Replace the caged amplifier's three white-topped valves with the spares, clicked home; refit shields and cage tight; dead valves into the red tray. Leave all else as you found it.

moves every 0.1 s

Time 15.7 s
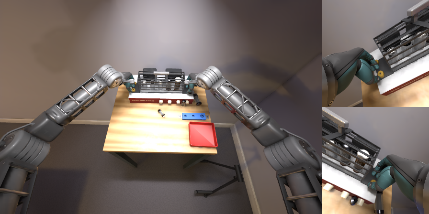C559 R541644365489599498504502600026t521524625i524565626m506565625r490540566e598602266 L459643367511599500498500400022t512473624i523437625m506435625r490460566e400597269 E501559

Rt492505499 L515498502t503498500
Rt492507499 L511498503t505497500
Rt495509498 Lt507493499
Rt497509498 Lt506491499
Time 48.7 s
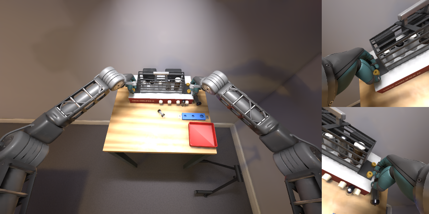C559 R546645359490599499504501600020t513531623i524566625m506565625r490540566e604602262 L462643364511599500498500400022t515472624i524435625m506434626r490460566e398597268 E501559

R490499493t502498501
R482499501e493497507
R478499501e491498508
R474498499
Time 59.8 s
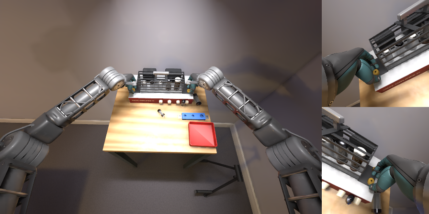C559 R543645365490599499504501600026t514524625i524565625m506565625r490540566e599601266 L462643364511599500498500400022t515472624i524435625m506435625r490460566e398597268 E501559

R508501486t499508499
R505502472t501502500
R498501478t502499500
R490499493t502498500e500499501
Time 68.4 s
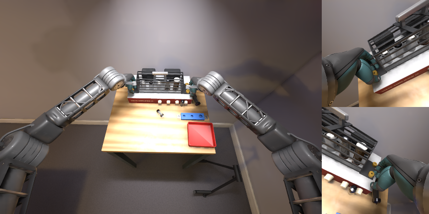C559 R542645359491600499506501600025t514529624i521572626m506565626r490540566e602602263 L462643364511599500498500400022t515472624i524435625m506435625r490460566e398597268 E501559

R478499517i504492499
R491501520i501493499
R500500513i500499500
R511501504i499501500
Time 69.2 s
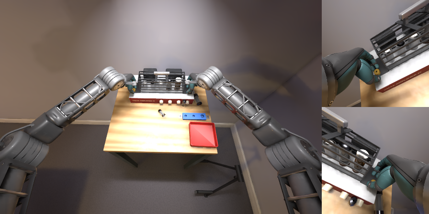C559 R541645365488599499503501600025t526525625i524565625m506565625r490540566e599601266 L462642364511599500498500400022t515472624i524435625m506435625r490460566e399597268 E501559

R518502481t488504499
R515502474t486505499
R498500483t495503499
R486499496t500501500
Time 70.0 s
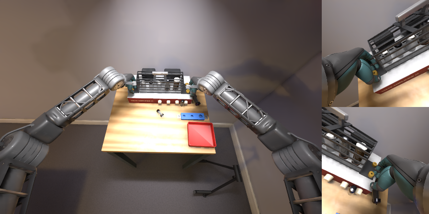C559 R542645359491600499506501600025t514528624i521571626m506565626r490540566e602602264 L462642364511599500498500400022t515472624i524435625m506435625r490460566e398597268 E501559

R478499516i503492499
R491501521i501493499
R499500514i500498500
R510501503i499501500
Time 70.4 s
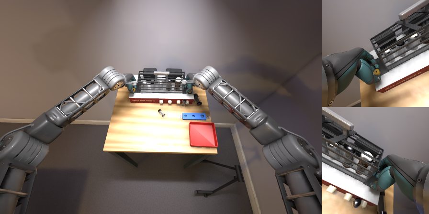C559 R538644365489599499504502600022t515527625i524563625m506565625r490540566e597601267 L462642364511599500498500400022t515472624i524435625m506435625r490460566e398597268 E501559

R515501500
R516502502t497502500m500501500
R516502504t492502500i500501500
R518502497t489503499
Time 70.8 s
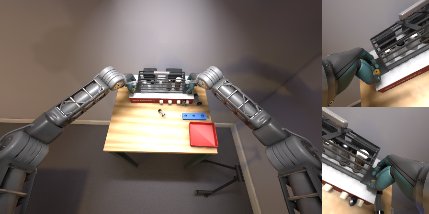C559 R541645365488599499503501600025t526525625i523565625m506565625r490540566e599601266 L462642364511599500498500400022t515472624i524435625m506435625r490460566e398597268 E501559

R518503481t488505499
R515502474t484506498
R498499483t495503499
R486499496t501500500
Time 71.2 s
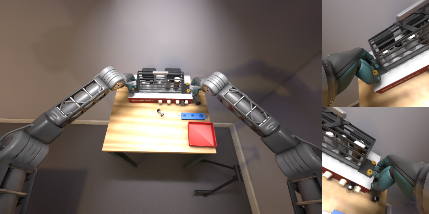C559 R545645358490599499504501600022t512530624i523567626m506566625r490540566e605602262 L462642364511599500498500400022t515472624i524435625m506435625r490460566e398597268 E501559

R481499501
R478498500i501498500
R475498499i502497500
R474499504t501499500i503496499
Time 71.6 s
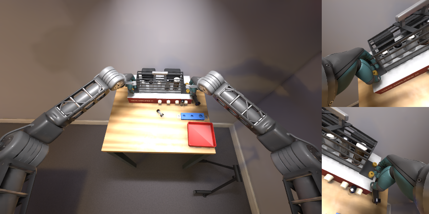C559 R542644359491600499506501600025t514529624i521572627m506566625r490540566e602602263 L462642364511599500498500400022t515472624i524435625m506435625r490460566e398597268 E501559

R479500517i503491498e482494513
R491501521i501493498m501499500
R501500513i500499500
R511501503i499502500
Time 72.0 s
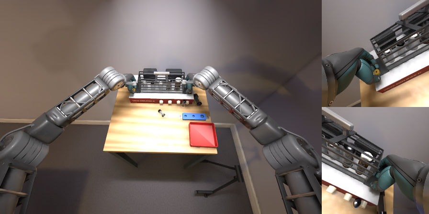C559 R538645365490599499504502600022t516527624i525563625m506565625r490540566e597601267 L462642364511599500498500400022t515472624i524435625m506435625r490460566e398597268 E501559

R515501500i499502501m500501500
R514501501t496502500
R511501502t491502500
Rt489503500
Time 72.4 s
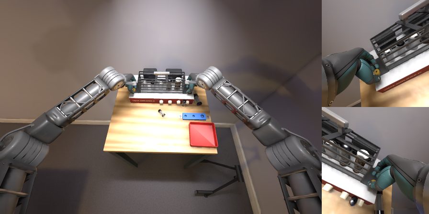C559 R541645365489599499504501600024t524526625i524565626m506566625r490540566e599601266 L462642364511599500498500400022t515472624i524435625m506435625r490460566e398597268 E501559

Rt487503499
Rt485504499
R510501502t484504499
R514502503t482505498
R518502497t481506498
R521503481t479507497
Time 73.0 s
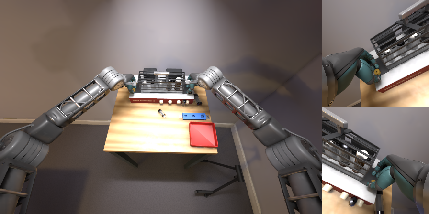C559 R541645365488599499503501600024t524526625i524565626m506566625r490540566e600601266 L461642364511599500498500400022t515472624i524435625m506435625r490460566e399597268 E501559

R518503475t478507497
R499500484t498502499
R486499496t509498501
R481498500t511497501
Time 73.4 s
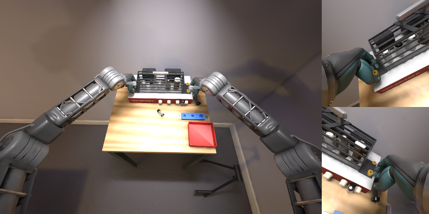C559 R545645358490600499505501600020t507531623i522566626m506566625r490540566e604602262 L462643364511599500498500400022t515472624i524435625m506435625r490460566e398597268 E501559

R478498499t507498501
R474498499
R474498505i503497499
R479499517t501499500i503492498
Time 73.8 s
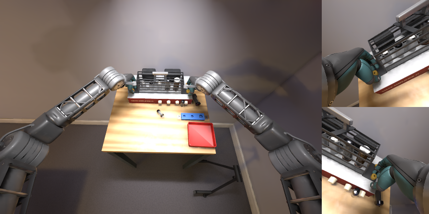C559 R540644359491600500505501600026t514529624i523572627m506566625r490540566e600603264 L462643364511599500498500400022t515472624i524435625m506435625r490460566e398597268 E501559

R491501520i501493498
R503501513i500499500
R511500504
R515501500t499502500i499502501e509497497
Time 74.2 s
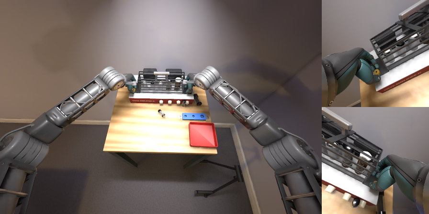C559 R539645365489599499504501600023t519527624i524564625m506565625r490540566e597602267 L462642364511599500498500400022t515472624i524435625m506435625r490460566e398597268 E501559

R515502502t496502500
R517501504t492502500
R517502497t489503500
R518503481t488505499
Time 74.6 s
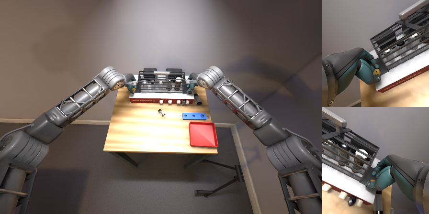C559 R542645365488599499503501600026t527525625i523565626m506566625r490540566e600601266 L461642364511599500498500400022t515472624i524435625m506435625r490460566e399597268 E501559

R515502474t483506499
R499499483t494504499
R487499496t500500499
R483499501t503498500
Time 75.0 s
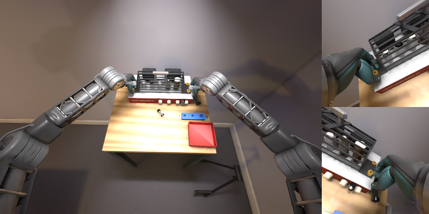C559 R545645358490600499505501600021t511530624i523567626m506566625r490540566e604602262 L462642364511599500498500400022t515472624i524435625m506435625r490460566e398597268 E501559

R483499504t503498500
R484499510i502498499
R486499512i503498499
R492500505i502496499
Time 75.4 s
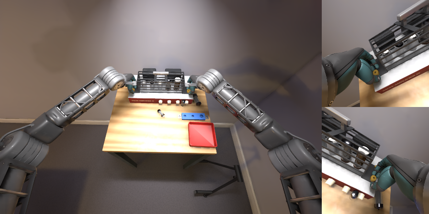C559 R540645362490599499504501600022t514528624i524565625m506566625r490540566e600602265 L462642364511599500498500400022t515472624i524435625m506435625r490460566e398597268 E501559

Ri501499500
Ri499500500
R500500500
hold
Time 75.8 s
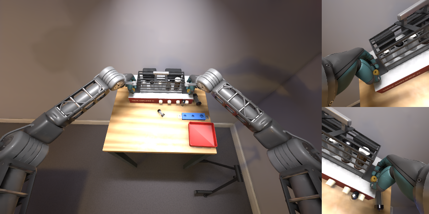C559 R540645362490599499504501600022t514528624i524565625m506566625r490540566e600602265 L462642364511599500498500400022t515472624i524435625m506435625r490460566e398597268 E501559

hold
hold
Rt501504500i500497500m500496500 L499501500t500496500i500505500m500504500
R500501500 L498501501
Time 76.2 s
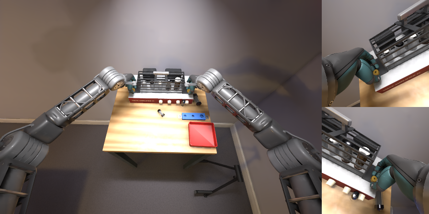C559 R540645362490599499504501600021t515529624i523564625m506565625r490540566e600602265 L462642364511599500498500400021t515471624i524436625m506436625r490460566e398597268 E501559

Rt500504500i500497500m500495500 Lt500496500i500505500m500504500
Rt500504500i500496500m500496500 Lt500496500i500503500m500504500
Rt501507498i500498499m500497498 Lt501493498i499504499m500503499r500500499
Rt502523491i499490496m499490495r500500498 Lt502477491i498511496m499510495r500500497
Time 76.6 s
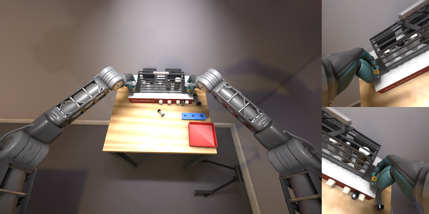C559 R541645362490599499504501600014t515533624i524561625m506561625r490540566e600602265 L461643364511599500498500400013t515468624i524440625m506439625r490460566e398597268 E501559

R500499499t505536482i497484493m499483491r500500497 Lt504466483i497517492m499516491
R500498500 L500498500t503471487i497515494m499514493r500500497
R500496501t504534482i497482493m499481491r500500497 L500496500i497515494m500514493r500500497
R500494501r500500497 L500494500t502473489r500500497
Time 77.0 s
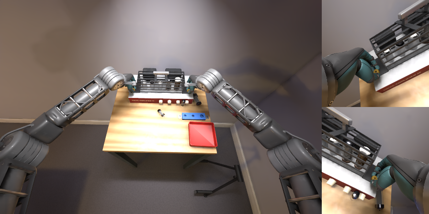C559 R540645361490599499504502600009t516536623i523561625m503559624r490540562e600602265 L461642364511599500498500400010t516465623i524441625m506439625r490460562e398597268 E501559

R500491501t503532484m500482491 L500491501t502476490i497514495m500513494r500500497
R500489501t502529486i497482493m503489494r500501497 L500489501t501479492i497513495m499512495r500500497
R500488501t500524489i497484494m503492495 L499490501t501482493i498510496m499511496
R500493500t499521491i497486495m502492496r500501497 L500493499t501484494m499510496r500499497
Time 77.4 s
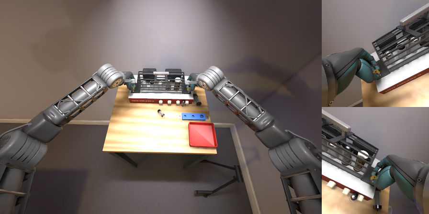C559 R540641362490599499504501600008t517538623i525562625m504558624r490541558e601601265 L461639364511599500498500400010t515466624i524441625m507439625r490460559e398596268 E501559

R500496499t499518493i497487495m501492496 L500496499t501485495i499508497
Rt499516494i497488496m501492496r500501498 Lt502486495m499509496
Rt499515494i497487495m501493496 Lt502485495i498507498r499499499
Rt499515495r500501499 Lt502484495
